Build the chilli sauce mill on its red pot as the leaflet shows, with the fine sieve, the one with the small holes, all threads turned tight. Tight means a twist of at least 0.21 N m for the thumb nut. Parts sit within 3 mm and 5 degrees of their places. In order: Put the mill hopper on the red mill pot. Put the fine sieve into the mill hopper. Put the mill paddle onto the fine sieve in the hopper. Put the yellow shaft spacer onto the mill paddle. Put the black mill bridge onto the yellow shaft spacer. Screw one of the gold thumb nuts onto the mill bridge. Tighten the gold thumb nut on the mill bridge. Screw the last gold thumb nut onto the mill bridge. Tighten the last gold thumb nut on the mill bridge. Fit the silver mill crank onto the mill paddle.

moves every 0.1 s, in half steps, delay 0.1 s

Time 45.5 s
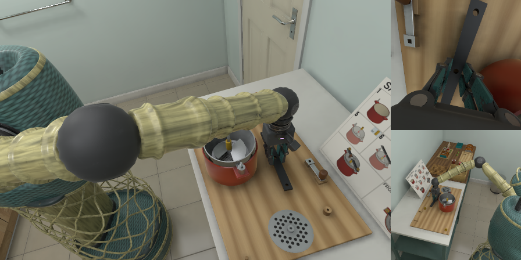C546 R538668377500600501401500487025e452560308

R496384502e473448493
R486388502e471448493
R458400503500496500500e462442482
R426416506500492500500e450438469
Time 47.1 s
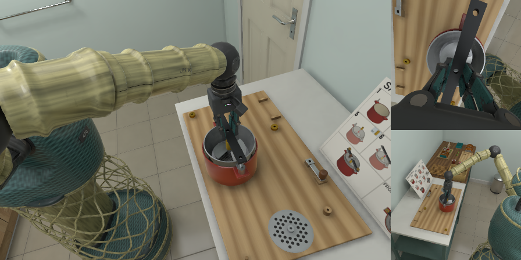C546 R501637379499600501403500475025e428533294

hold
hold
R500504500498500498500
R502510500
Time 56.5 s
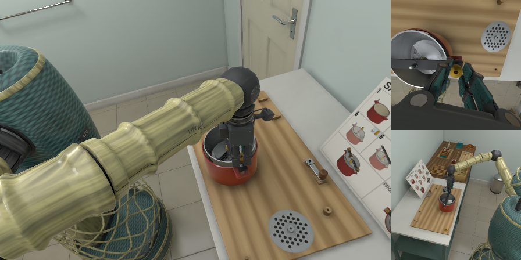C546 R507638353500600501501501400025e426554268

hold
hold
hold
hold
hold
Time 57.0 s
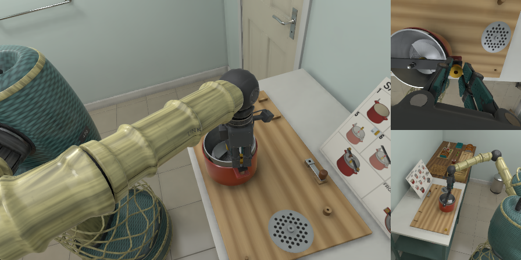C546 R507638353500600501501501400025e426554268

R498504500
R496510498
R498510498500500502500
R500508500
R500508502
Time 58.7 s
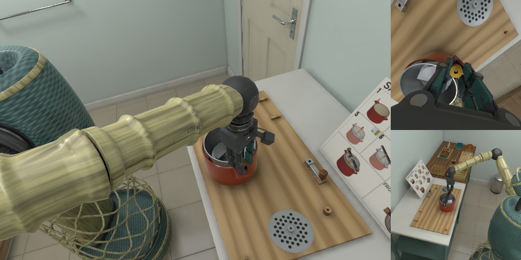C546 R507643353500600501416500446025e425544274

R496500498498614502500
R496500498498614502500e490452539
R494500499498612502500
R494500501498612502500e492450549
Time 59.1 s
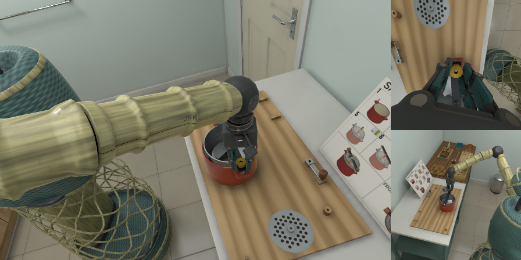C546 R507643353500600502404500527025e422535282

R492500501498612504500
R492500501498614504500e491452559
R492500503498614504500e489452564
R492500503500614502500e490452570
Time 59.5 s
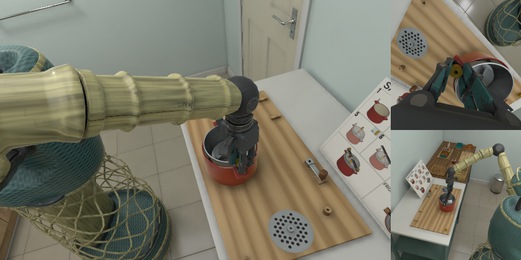C546 R508643353500600501465499594025e420525294

R492498503500612502500e489452576
R493498505498612504500e491456580
R493498507498612504500e492460586
R495498507500612502500e490462590
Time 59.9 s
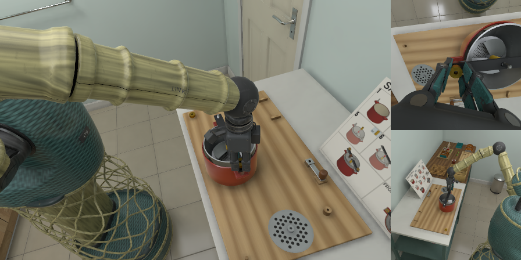C546 R507643352500600501536499593025e418515310

R495498507500614502500
R497498506500614502500e493472593
R497498506498612502500
R497498506498612502500e493482595
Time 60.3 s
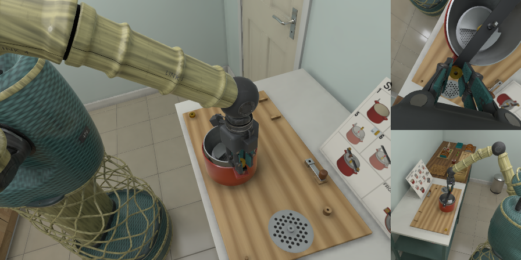C546 R507643352500600501596500527024e416509330

R497498506498610502500
R497498506500576502500
R497498506500532502500
hold
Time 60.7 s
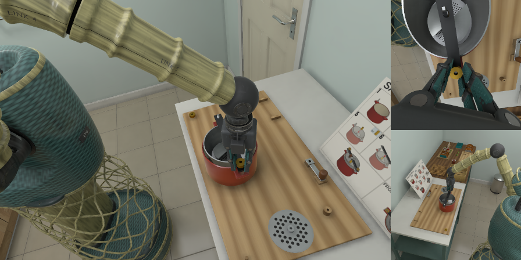C546 R507643352500600501596500473023e415507343

hold
R497498506500500500514
hold
hold
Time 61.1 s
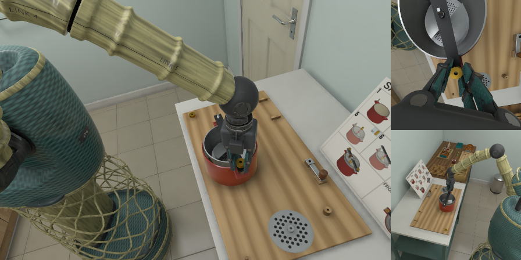C546 R507643353500600500596500472028e415507344

hold
R500500500500482502500
R500500500500440502500
R500500500502404500500e506510413
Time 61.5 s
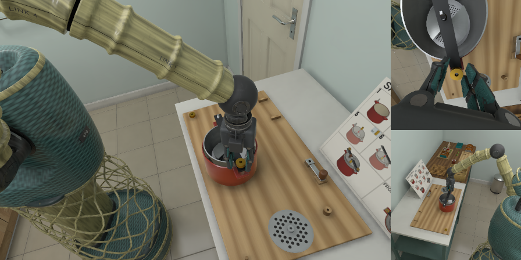C546 R507643353499600500598501483038e416508340

R500500498502392498500
R500498498502390498500e507520401
R500498500500390500500
R500500500500390500500e510532408
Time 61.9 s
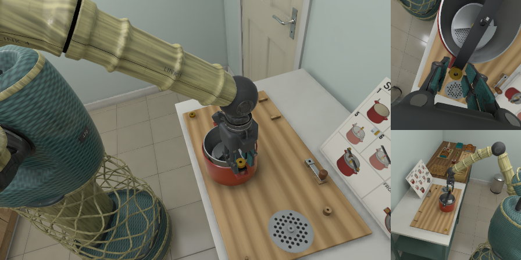C546 R507643353499600501574500567038e417512319

R500500500500390500500
R500500500502390500500e510540414
R500498500502390498500
R500500500500390498500e509546422
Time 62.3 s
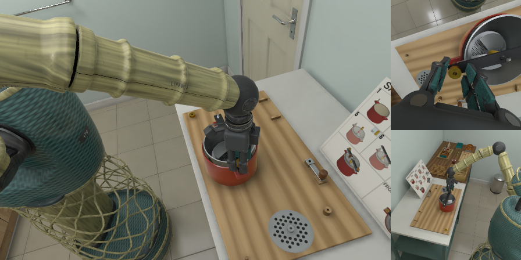C546 R507643353499600501512499599038e419520301

R498500500500390500500
R500502500500390500500
R500502500500390500500e511550440
R500500502500390500500
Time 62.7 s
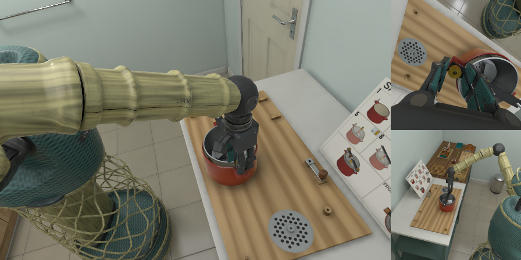C546 R507643353499600500435499576038e422530287

R500500500502390500500
R500500500502388500500e510550450
R498500502500390500500
R500500500500390498500e510548461
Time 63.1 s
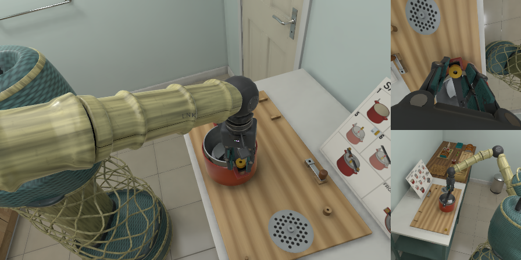C546 R507643353499600501400499504038e424540278

R500500502500390498500
R500500500502388500500e509546469
R500500500500388500500
R500500500500390500500e507542473
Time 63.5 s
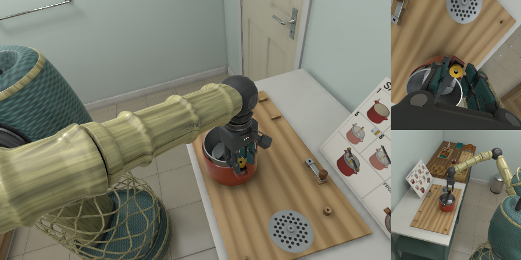C546 R507643353499600501430500429038e426549271

R498500502500392500500
R500500500500394500500e508538479
R500500500500394500500
R500502502502404500500
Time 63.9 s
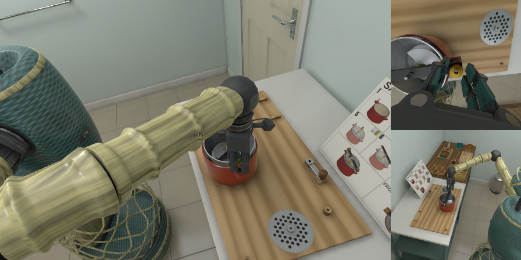C546 R507643353499600500512501401038e427557267

R500500502500442500500e503520490
hold
R498500500500498500500
R498500500
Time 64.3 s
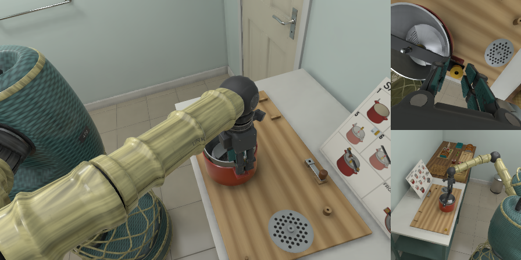C546 R507643353499600501537501407038e428560265

R500498500500500500480
hold
R500500502
hold
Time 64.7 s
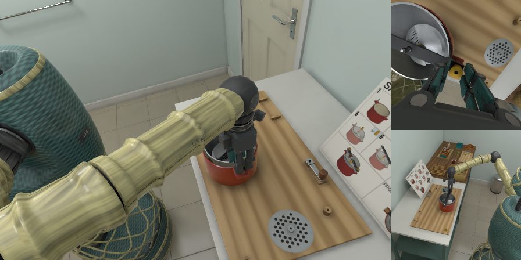C546 R507643353499600501537501407025e428560265

R498500502500512500500
R498500502500550500492
R498500502500586500500e495474513
R498500502500604500500
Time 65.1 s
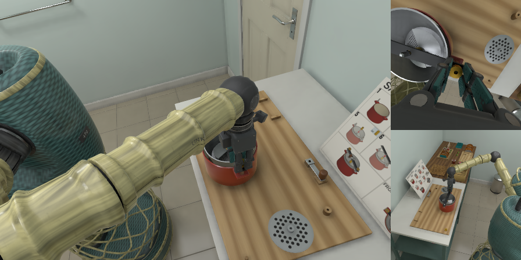C546 R507643353499600501504501400025e427557267

R498500502500606502500e494468519
R498500502500606502500
R498502502500606500500e495464523
R498502502498608500500
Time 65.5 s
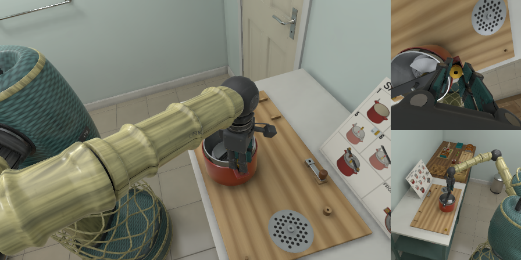C546 R507643353499600501439501420025e425549271

R498502502500612502500e493460529
R498502502500612502500
R498502502500612502500e494458535
R498502502498612502500
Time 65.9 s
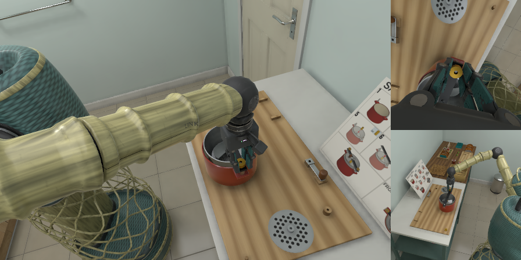C546 R507643353500600501400500491025e424540278

R496502502498612502500e493456543
R496502502500612502500
R496502502500612502500
R496502504500612502500e493452559
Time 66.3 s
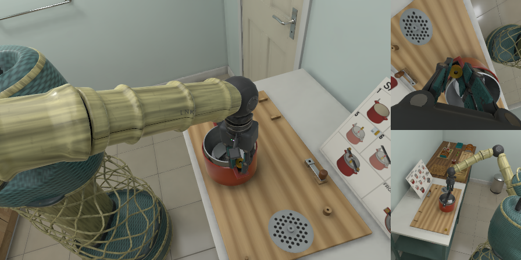C546 R507643353500600501426499567025e421529288

R496502504498612504500
R496502504500612504500e492456567
R494502505500612502500
R494502505500612502500e491458576
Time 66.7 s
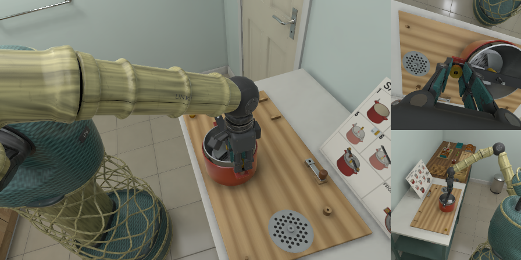C546 R507643352500600501500499600025e419520302

R495502507500612502500
R495502507498612502500e494464585
R495502507498612502500
R495502507500612502500
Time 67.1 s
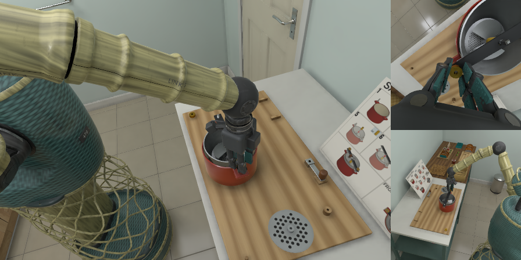C546 R507643352500600501574499567025e417512319

R495502507500612502500e495478593
R495502507500612504500
R497502508500608504500
R497502508498574502500
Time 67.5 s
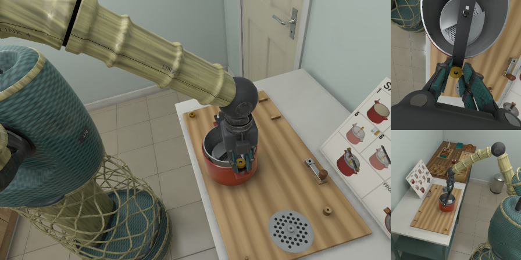C546 R507643352500600501598500480025e416508339

R497500508498530502500
hold
hold
R497502506502500500513
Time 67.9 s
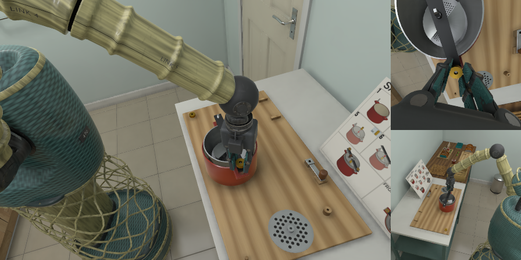C546 R507643352500600500594500467025e415507344

hold
hold
hold
R500500500500482502500
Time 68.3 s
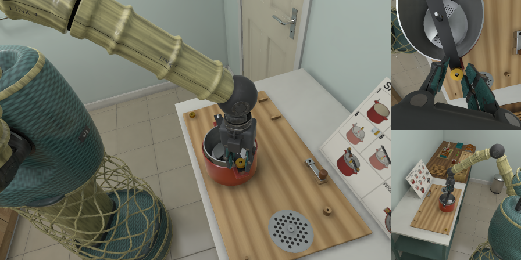C546 R507643353500600501594500467038e415507344

R500498500500438500500e503506439
R500500500502404500500
R500500496502390500500
R500500498500388498500e507520405
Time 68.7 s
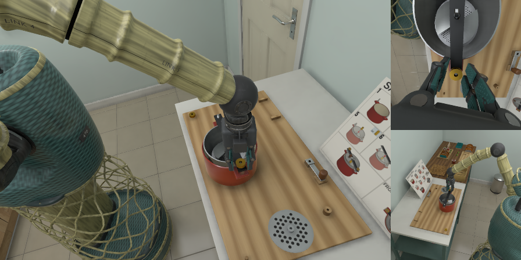C546 R507643353499600501599501516038e417510329

R500498504500388498500
R500498502500388500500
R500500498502390500500e510538412
R500502500502390500500
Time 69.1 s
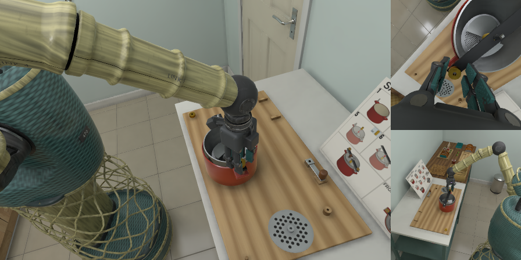C546 R507643353499600500554500584038e418516309

R500500500500388500500e511546418
R500498502500388498500
R500500500500388500500e512548428
R500500500500388500500
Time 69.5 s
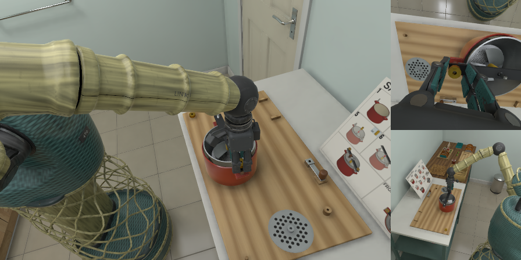C546 R507643353500600501474499596038e421526293

R500502500502390500500e511552438
R498502500502390500500
R498500500500388500500e510550449
R500498500500388498500
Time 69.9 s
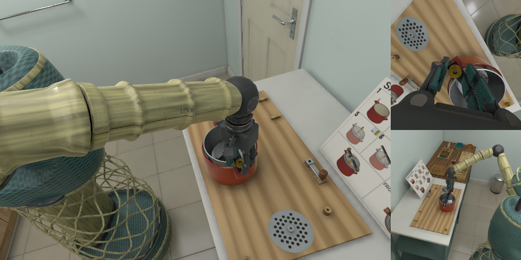C546 R507643353499600501407499536038e423536281

R500500502500388498500e509548459
R500502502500388500500
R500500500500388500500e508546467
R500500500502390500500
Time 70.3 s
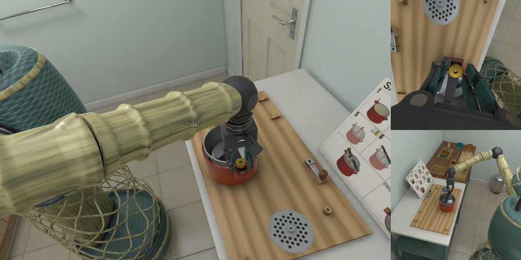C546 R507643353499600500406499465038e425546273

R500500500502392500500e507542471
R500500502500392500500
R500500502500392498500e508538479
R500500502500394498500
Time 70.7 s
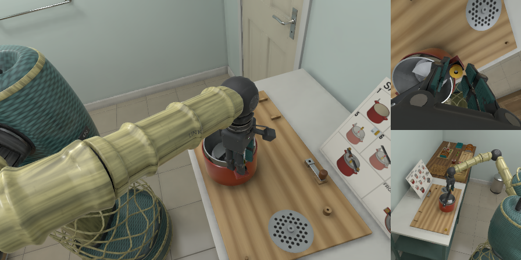C546 R507643353499600501471501404038e427554268

R498500498500394500500e506536481
R498500500500400500500
R500500500500438500500
R500500502500478500500
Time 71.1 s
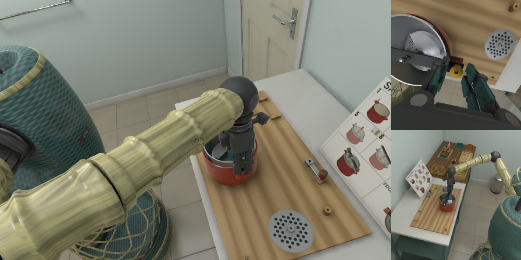C546 R507643353499600501535501406038e428560265

hold
hold
R500500500500500500480
hold
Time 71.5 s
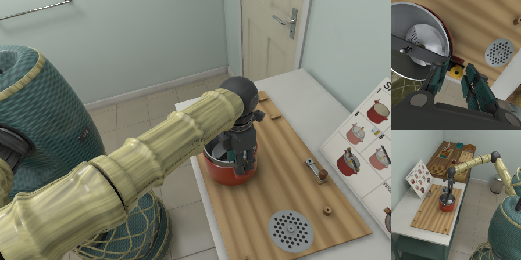C546 R507643353499600501537501407038e428560265

hold
hold
R498500502500508500500
R498500502500544500493e498492504
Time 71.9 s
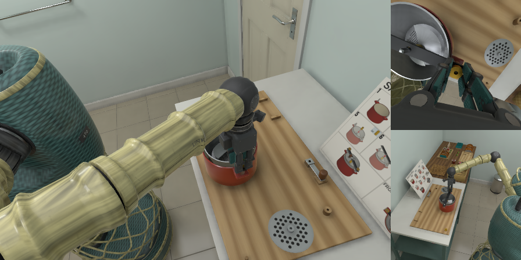C546 R507643353500600501535501406024e428560265

R498500502500584500504
R498500502500604502500e496470517
R498500502500606502500
R498500502500608502500e494468519
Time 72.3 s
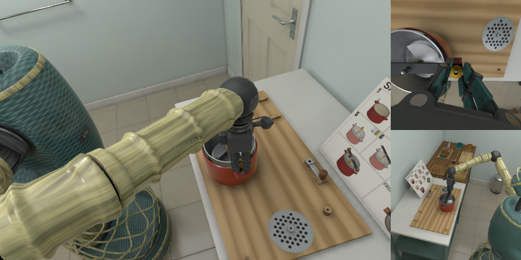C546 R507643353499600501477501403023e427554268

R498500502500608500500
R498500502500608500500e495464523
R498500502500610502500
R498500502500612502500e493458531
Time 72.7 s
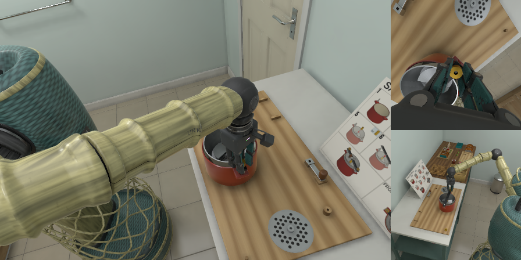C546 R507643353500600501409500459023e425546273

R498500504498612502500
R498500504498612502500e492456539
R496500504498612502500
R496500504500612502500e491454543
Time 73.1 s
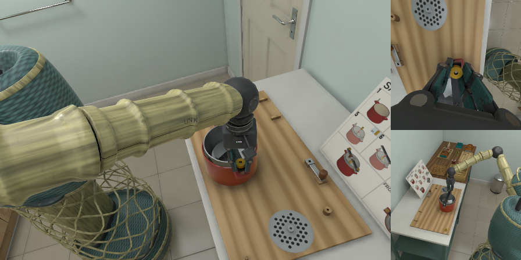C546 R507643353499600501405499530023e423536281

R496500504500612502500
R496500504500612502500e490452555
R496500504498612502500
R496500504498612502500e491452565
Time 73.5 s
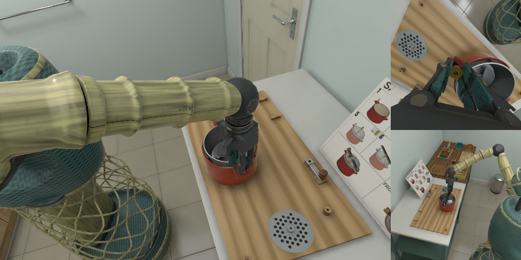C546 R507643352500600501468499595023e421526293

R496500504498612502500
R496500504500612502500
R497500506500612502500e489458580
R497500506498612502500
